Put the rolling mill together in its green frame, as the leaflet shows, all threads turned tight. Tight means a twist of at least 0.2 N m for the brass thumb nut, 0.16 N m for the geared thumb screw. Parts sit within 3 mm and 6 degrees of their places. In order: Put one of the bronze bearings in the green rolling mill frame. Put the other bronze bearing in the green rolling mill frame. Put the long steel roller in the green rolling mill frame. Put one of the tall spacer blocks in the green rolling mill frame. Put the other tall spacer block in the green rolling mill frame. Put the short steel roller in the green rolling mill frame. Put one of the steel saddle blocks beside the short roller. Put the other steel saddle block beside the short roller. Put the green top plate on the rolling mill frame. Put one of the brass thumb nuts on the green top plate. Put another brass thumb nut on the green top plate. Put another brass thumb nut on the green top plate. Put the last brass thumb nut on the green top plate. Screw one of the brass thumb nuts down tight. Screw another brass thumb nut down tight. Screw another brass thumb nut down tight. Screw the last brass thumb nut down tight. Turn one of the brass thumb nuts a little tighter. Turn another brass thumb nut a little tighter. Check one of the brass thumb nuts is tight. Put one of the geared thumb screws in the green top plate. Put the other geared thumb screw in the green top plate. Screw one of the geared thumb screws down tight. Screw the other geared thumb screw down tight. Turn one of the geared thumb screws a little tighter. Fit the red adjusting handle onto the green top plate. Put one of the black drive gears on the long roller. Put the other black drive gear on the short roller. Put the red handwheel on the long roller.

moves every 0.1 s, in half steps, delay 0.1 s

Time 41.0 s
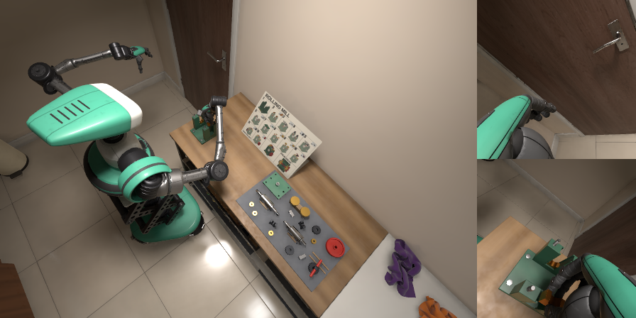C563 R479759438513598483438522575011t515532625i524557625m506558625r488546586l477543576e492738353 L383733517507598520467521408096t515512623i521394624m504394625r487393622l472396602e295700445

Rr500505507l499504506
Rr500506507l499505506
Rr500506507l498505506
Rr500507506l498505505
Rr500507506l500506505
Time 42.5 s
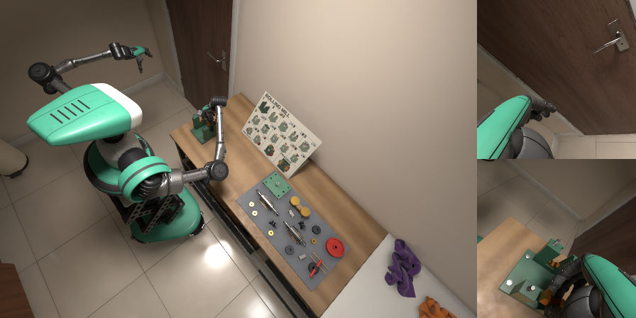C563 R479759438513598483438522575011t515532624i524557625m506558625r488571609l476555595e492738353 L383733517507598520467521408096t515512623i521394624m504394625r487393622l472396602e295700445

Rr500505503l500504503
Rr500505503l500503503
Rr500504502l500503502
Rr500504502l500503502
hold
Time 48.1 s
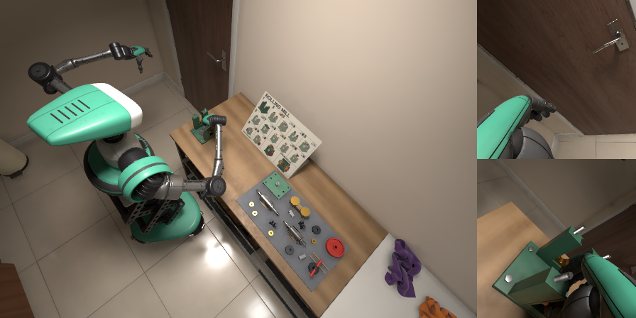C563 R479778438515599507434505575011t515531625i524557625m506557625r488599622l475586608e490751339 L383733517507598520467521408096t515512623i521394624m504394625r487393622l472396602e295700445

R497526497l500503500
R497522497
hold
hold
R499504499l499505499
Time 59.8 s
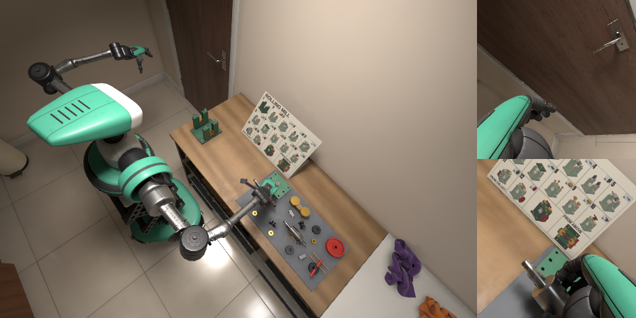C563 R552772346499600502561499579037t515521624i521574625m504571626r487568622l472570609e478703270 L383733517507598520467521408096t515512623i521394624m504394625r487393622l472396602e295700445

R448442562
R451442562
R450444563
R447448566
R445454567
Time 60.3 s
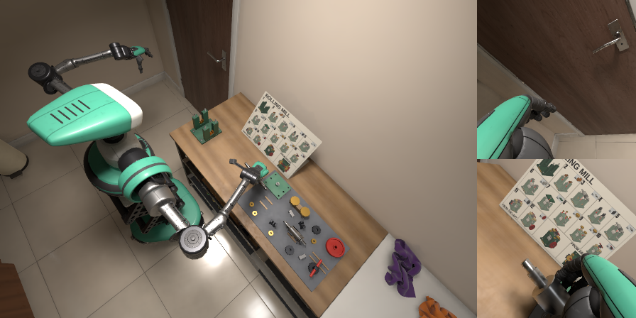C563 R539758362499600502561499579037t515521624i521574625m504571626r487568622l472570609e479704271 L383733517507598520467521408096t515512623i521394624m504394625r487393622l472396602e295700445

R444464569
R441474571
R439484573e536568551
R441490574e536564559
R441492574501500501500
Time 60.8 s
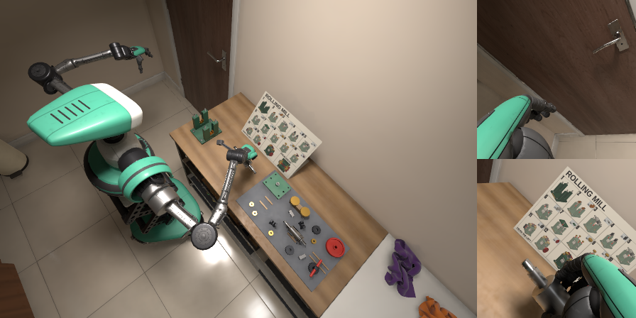C563 R524752381499600502561499579037t515521624i521574625m504571626r487568622l472570609e487719280 L383733517507598520467521408096t515512623i521394624m504394625r487393622l472396602e295700445

R439494573r501494498
R439492573
R438492574
R439492573
R439494573
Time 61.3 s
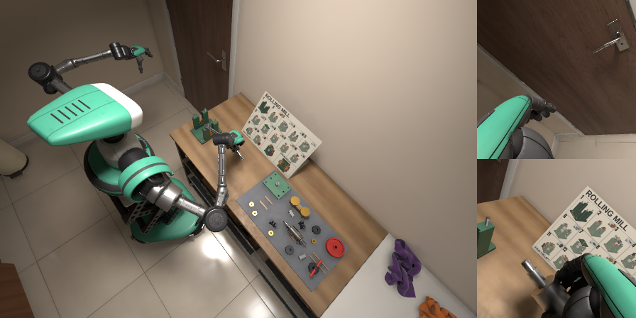C563 R509752401498600503562499579037t515521624i521574625m504571626r488568622l472570609e495734300 L383733517507598520467521408096t515512623i521394624m504394625r487393622l472396602e295700445

R441494571
R439492573
R439492573
R439492573
R441492571
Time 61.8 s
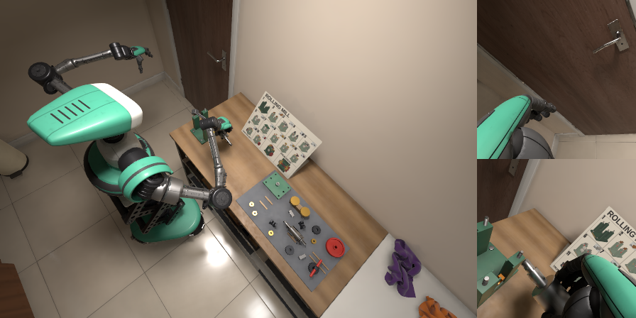C563 R493752421498600503562499579037t515521624i521574625m504571626r488568622l472570609e497740324 L383733517507598520467521408096t515512623i521394624m504394625r487393622l472396602e295700445

R441492571e490498583
R441492571e486494582
R441492571503500500500e480494579
R444496566e476496571
R451502556e477498560
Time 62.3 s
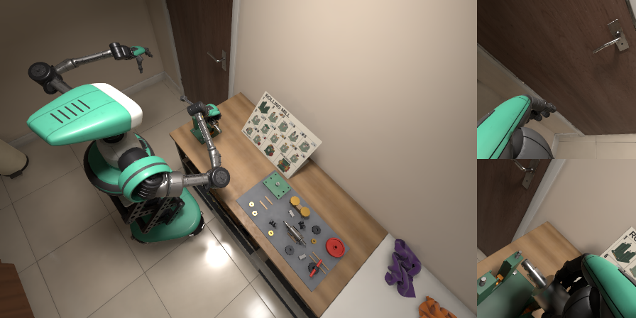C563 R478752440498600504561498579037t515521624i521574625m504571626r488568622l472570609e493740347 L383733517507598520467521408096t515512623i521394624m504394625r487393622l472396602e295700445

R468516536e483504535
R484526518e491510511
R496518504
hold
hold
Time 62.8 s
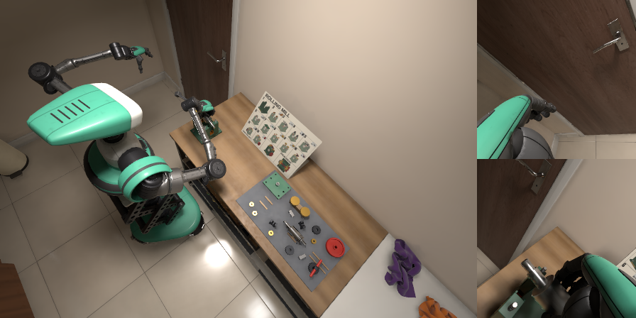C563 R470757450498600504561498579037t515521624i521574625m504571626r488568622l472570609e489742355 L383733517507598520467521408096t515512623i521394624m504394625r487393622l472396602e295700445

hold
hold
hold
R496496498489500491500
R493502501481500485500
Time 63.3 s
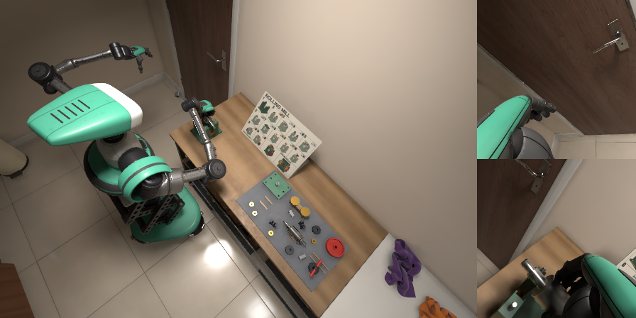C563 R470757450498600504561498579037t515521624i521574625m504571626r488568622l472570609e489742355 L383733517507598520467521408096t515512623i521394624m504394625r487393622l472396602e295700445

R491506503485500490500
R496508501
R499506499
R500504497
R503500494
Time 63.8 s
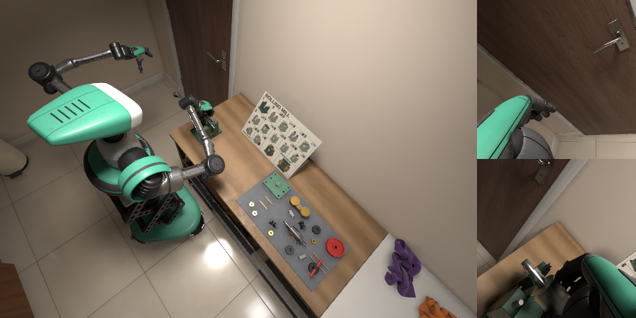C563 R470761450504600495561502579037t515521624i521574625m504571626r488568622l472570609e488740359 L383733517507598520467521408096t515512623i521394624m504394625r487393622l472396602e295700445

R503496494
R502496496497500497500
R499500499496500496500
R497504500495500494500
R496504501493500493500
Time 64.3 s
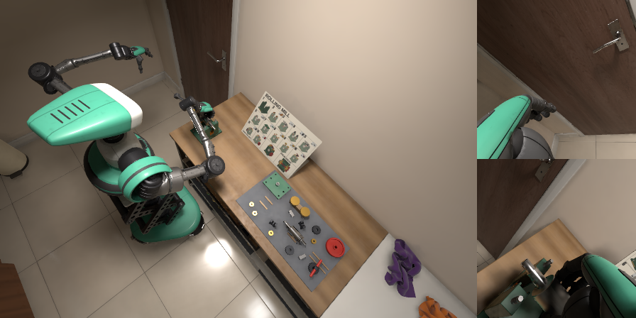C563 R471762449505600493562502579037t515521624i521574625m504571626r488568622l472570609e488741359 L383733517507598520467521408096t515512623i521394624m504394625r487393622l472396602e295700445

R497500500
hold
hold
hold
R499500499496500498500
R497510500494500497500
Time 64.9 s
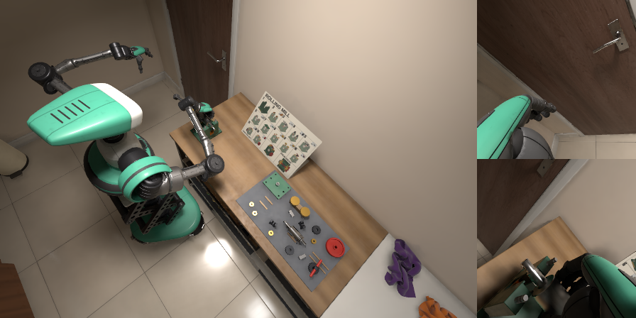C563 R470764449508599491562502579037t515521624i521574625m504571626r488568622l472570609e487740360 L383733517507598520467521408096t515512623i521394624m504394625r487393622l472396602e295700445

R499518501496500496500t499530491r500493497
R499522501497500497500
R499526499
R497530497
R499532499r501495498
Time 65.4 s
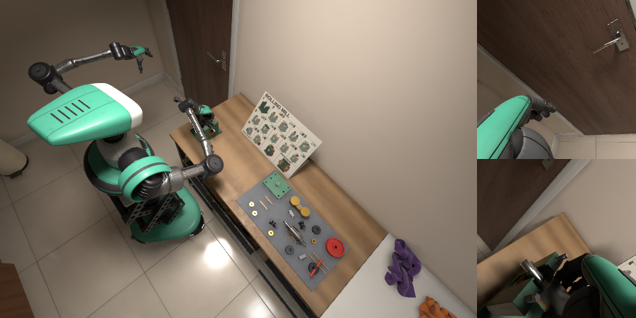C563 R470771449510599487562504579037t515521624i521574625m504571626r487568621l472570609e486742360 L383733517507598520467521408096t515512623i521394624m504394625r487393622l472396602e295700445

R499532499
R499528499e500506494
R499524499499500499500e500504497
R497522500e497506500
R497518500e496504501
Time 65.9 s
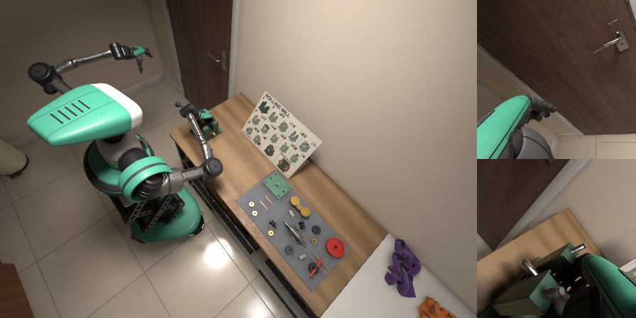C563 R470780449510599489562503578036t515521624i520574625m504571626r488568621l472570609e485745358 L383733517507598520467521408096t515512623i521394624m504394625r487393622l472396602e295700445

R499512499494498497500e497500503
R499504499492498494500e497496508
R496500501493498496500
R496500504496498498500
hold
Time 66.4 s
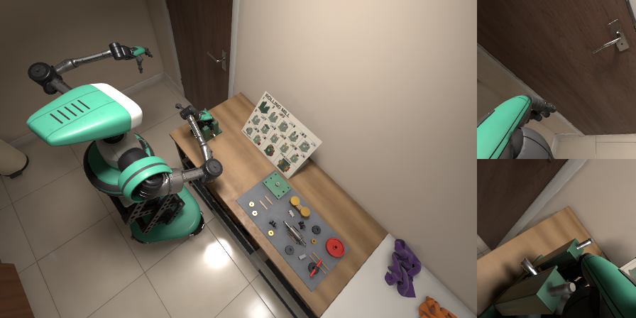C563 R471782449510599489562502578036t516521624i521574625m504571626r488569621l472570609e485747357 L383733517507598520467522408096t515512623i521394624m504394625r487393622l472396602e295700445

R496498501
Rr500496499
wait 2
R496504501t498523494i500488498m501493498r500497499
Rt499508498i500496499m500497499r500499500
Rt500499500i500501500m500501500r500501500l500501500
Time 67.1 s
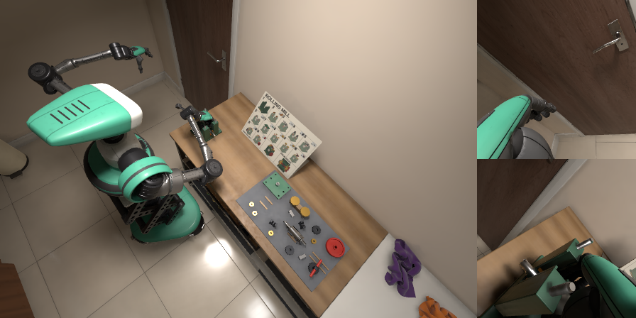C563 R471782449509599490562502578036t516521624i521574625m504571626r488569621l472570609e485747357 L383733517507598520467522408096t515512623i521394624m504394625r487393622l472396602e295700445

Rt500499500i500501500r500501500l500502500
Rt500498500i500502500m500502500r500502500l500503500
Rt499498500i500502500m500502500r500502500l500503500
Rt499494500i500505500m500506500r500507500l500507500
Rt499493500i500509500m500508500r500509500l501509500
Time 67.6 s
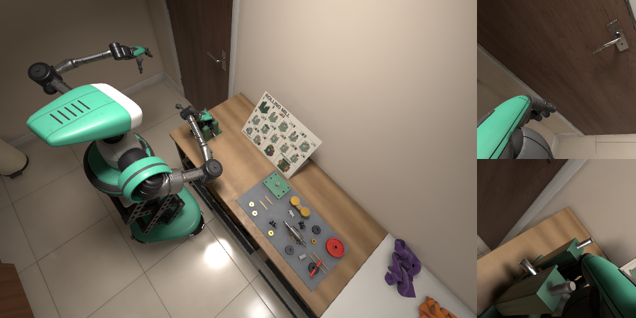C563 R471782449510599490562502578042t516518624i521577625m504574626r488571621l472572609e485747357 L383733517507598520467522408096t515512623i521394624m504394625r487393622l472396602e295700445

Rt500495500i500509500r500508500
Rt500498500i500507499m500502499l500505500
hold
Rt500501500
R496498504i501500500l500501500
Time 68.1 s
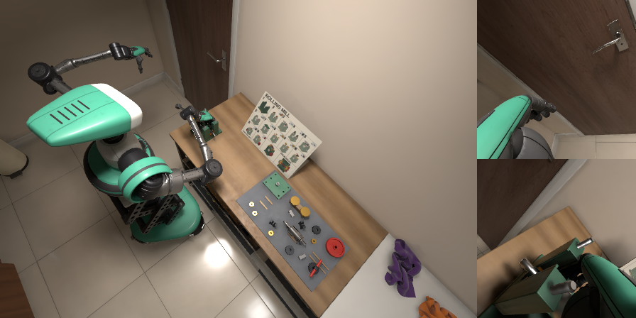C563 R471782449510599489562502578057t515512624i521587625m504581625r488581621l473582609e485747357 L383733517507598520467522408096t515512623i521394624m504394625r487393622l472396602e295700445

R497476503
R496448504i501499501
R496418504i500498501
R497400500e510454526
R506390489i500498500e516448518
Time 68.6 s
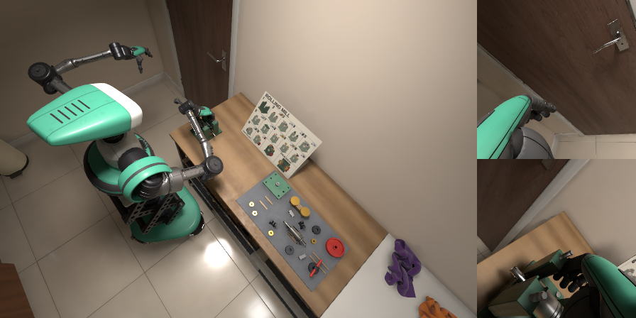C563 R470770449510599488562503579055t515513624i521586626m504581625r488581621l473583609e486743360 L383733517507598520467521408096t515512623i521394624m504394625r487393622l472396602e295700445

R517396474i500497500
R539428442i500496500
R561460413
R572478398501500501500
R572480395
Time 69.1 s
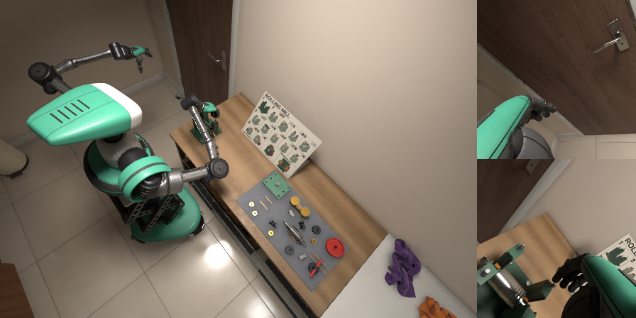C563 R480750435511599489562502579053t515513624i521581626m504581625r488581621l473583609e493735354 L383733517507598520467521408096t515512623i521394624m504394625r487393622l472396602e295700445

R569480395500502503500e530494385
R569482398e521488382
R569484398501500501500
R570488396
R570492394
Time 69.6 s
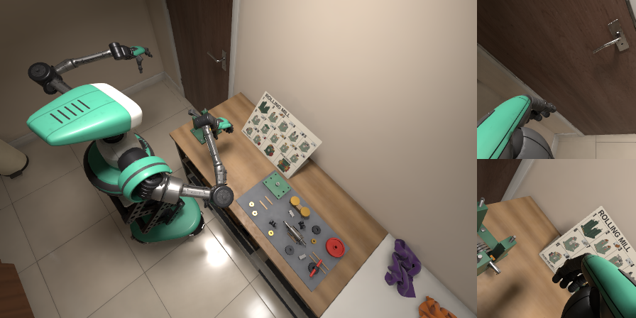C563 R498745408510599491562501579053t515513624i521581626m504581625r488581621l473583609e499734322 L383733517507598520467521408096t515512623i521394624m504394625r487393622l472396602e295700445

R570496394
R570498396501502501500
R569498398
R569498398501500501500
R569500398501500501500
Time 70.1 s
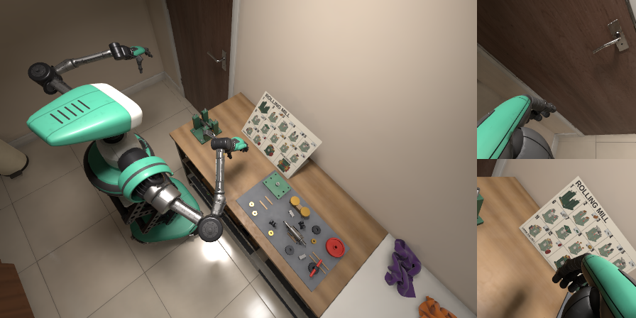C563 R517745380509599491562501578053t515513624i521581626m504581625r488581621l473583609e491723287 L383733517507598520467521408096t515512623i521394624m504394625r487393622l472396602e295700445

R570500396e420376414
R570500396e424394442
R572506398503502500500e435424462
R570520399e449452474
R569534401501500501500
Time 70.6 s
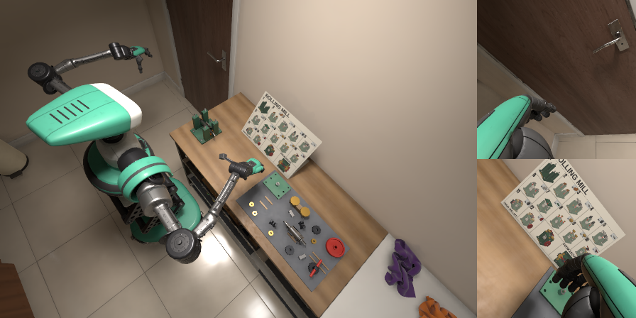C563 R535746353508599493562501578053t515513624i521581626m504581625r488581621l473583609e472696267 L382733517507598520467521408096t515512623i521394624m504394625r487393622l472396602e295700445

R566544403501500501500
R561554407
R560560409503502500500
R560562412
R560562414500500500500
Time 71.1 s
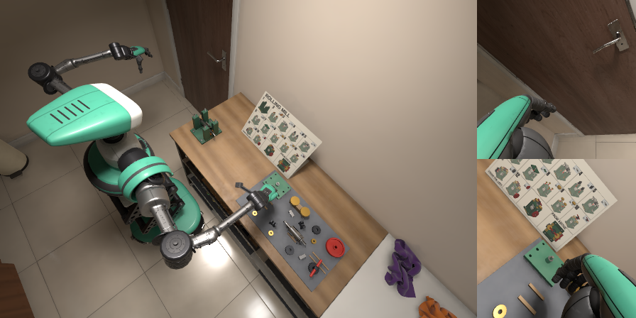C563 R552759328507600495563500578053t515513624i521581626m504581625r488581621l473583609e467694264 L383733517507598520467521408096t515512623i521394624m504394625r487393622l472396602e295700445

R557560417
R552552424500500500500
R540542438
R529532454
R515516475
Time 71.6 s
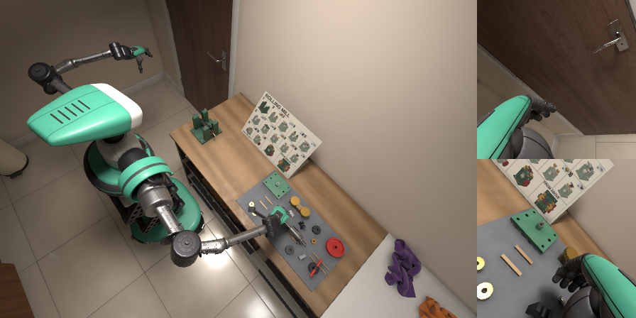C563 R565773308506600496563500578053t515513624i521581626m504581625r488581621l473583609e473702266 L383733517507598520467522408096t515512623i521394624m504394625r487393622l472396602e295700445

R504504493
hold
hold
Rt500503500i500497500m500497500r500497500l500498500
Rt500508500i500492500m500492500r500492500l500492500
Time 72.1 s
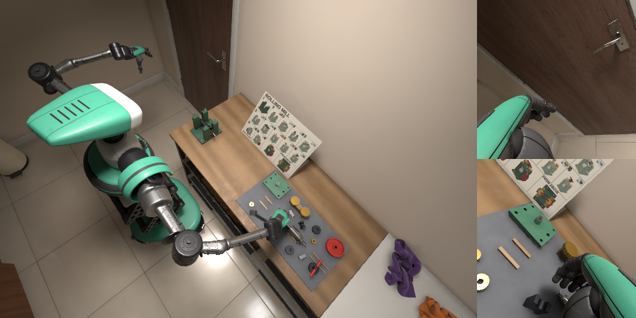C563 R567775306506600495563500578053t515513624i521581626m504580625r488581621l473583609e474703267 L383733517507598520467521408096t515512623i521394624m504394625r487393622l472396602e295700445

Rt500512500i500488500m500489500r500489500l500488500
Rt500507499i500496499m500499500r500495500l500494500
Rt500499500i500498500m500499500l500499500
Rt500502500i500497500m500497500r500498500l500498500
Rt500509498i500494499m500496499
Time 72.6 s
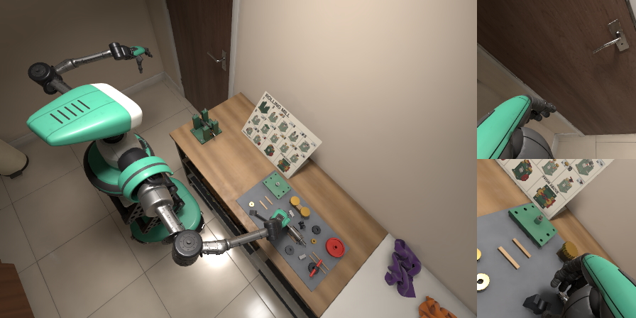C563 R567775306506600495563500578036t515521624i521572625m504573625r488572621l472574609e474703266 L383733517507598520467521408096t515512623i521394624m504394625r487393622l472396602e295700445

Rt500501500i500498500m500499500r500499500l500498500
Rt500502500i500498500m500499500r500499500l500499500
Rt501510498i500494499m500497500
R500502500t500501500i500499500m500500501
R501518499t500497501i500503501m500499501
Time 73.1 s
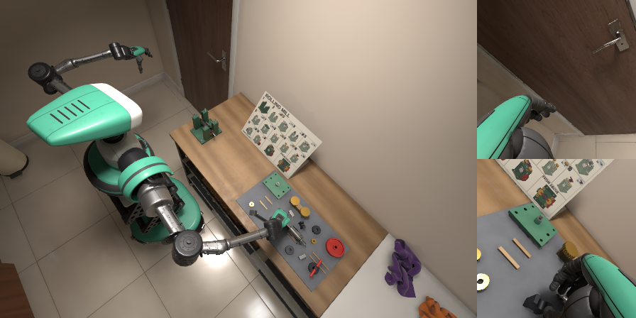C563 R567775306506600495563500578020t516531623i521564625m504568625r488569621l472571609e474703266 L383733517507598520467521408096t515512623i521394624m504394625r487393622l472396602e295700445

R503534500500502500500i500504501
R503542500m500499500
R501540501
R500532500
R499522499
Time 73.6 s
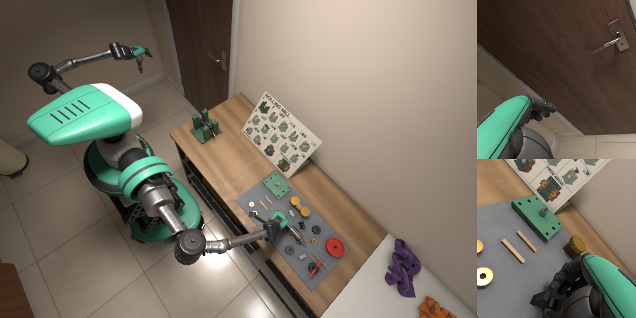C563 R567784306506600495563500577028t515525624i521568626m504568626r488569621l472571609e476706268 L383733517507598520467521408096t515512623i521394624m504394625r487393622l472396602e295700445

R499512499
R500504500
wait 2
Rt500505500i500494500m500494500r500496500l500495500
hold
Rt500505500i500494500m500494500r500496500l500495500
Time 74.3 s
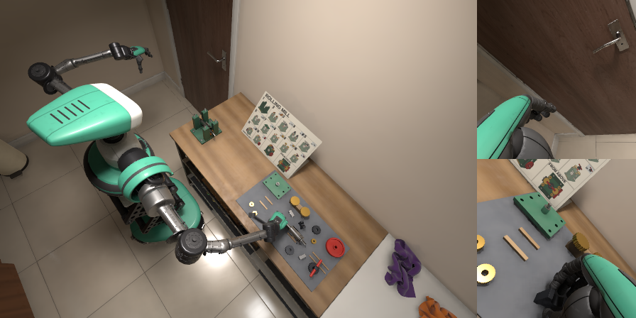C563 R567786306506600495563500577026t515526625i521567626m504567626r488568621l472570609e476707268 L383733517507598520467521408096t515512623i521394624m504394625r487393622l472396602e295700445

Rt500505500i500494500m500494500r500496500l500494500
Rt500504500i500494500m500494500r500496500l500494500
Rt499505500i500493500m500494500r500496500l500494500
Rt500504499i500497499m500498499r500493500l500493500
Rt501510497i500496498m500498498r500491500
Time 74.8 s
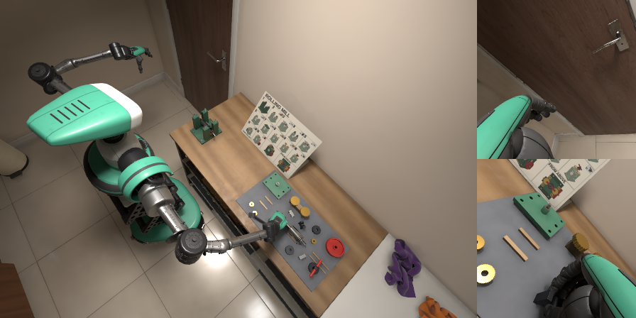C563 R567786306506600495563500577012t515531625i521558626m504559627r488562621l472560609e476707268 L383733517507598520467521408096t515512623i521394624m504394625r487393622l472396602e295700445

Rt501515495i499494497m500497498
Ri499493497m500496498
Rt501514496i499490497m500494498r500498500l501498500
hold
hold
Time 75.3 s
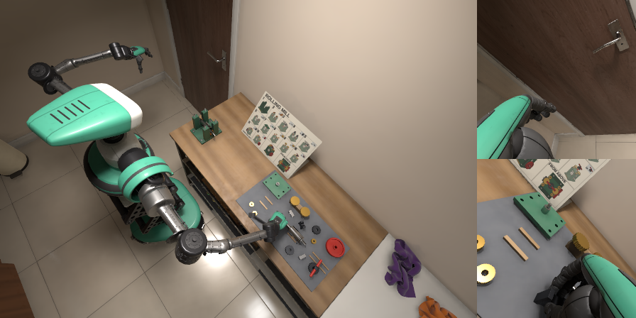C563 R567786306506600495563500577010t515534624i521559626m503559626r488552621l472554610e476707268 L383733517507598520467521408096t515512623i521394624m504394625r487393622l472396602e295700445

hold
Rr501503500l500503500
Ri500492497
Rr501503500l499505501
Rr501506502l499505501
Rr501506502l499505501
